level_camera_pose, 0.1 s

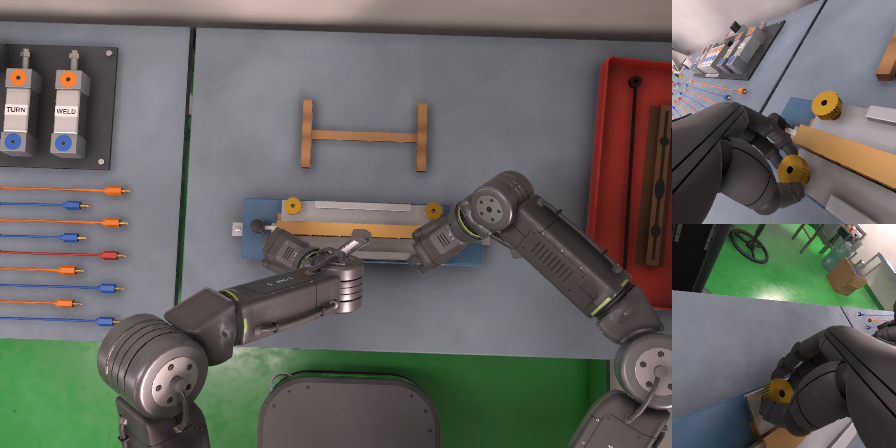R 155 1173 79, 0 100 1, -83 1 -55, 18, tips 16 25 104, 20 55 105, 2 56 104, -8 34 54, -18 33 48. L -78 1171 88, -1 100 0, 85 1 -52, 19, tips 10 -23 104, 21 -55 105, 4 -54 104, -8 -34 53, -18 -33 48. Base. Camera 1240, 0 99 11, 100 0 0
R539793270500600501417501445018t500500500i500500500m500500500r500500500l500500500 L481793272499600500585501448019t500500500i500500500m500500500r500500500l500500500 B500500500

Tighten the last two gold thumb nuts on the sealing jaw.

R538793270501600500400501505002t502537479i497479491m502479490r500500498l501500498 L481793272500600500537500407004t508464483i497516494m501516493r500500498l501500498
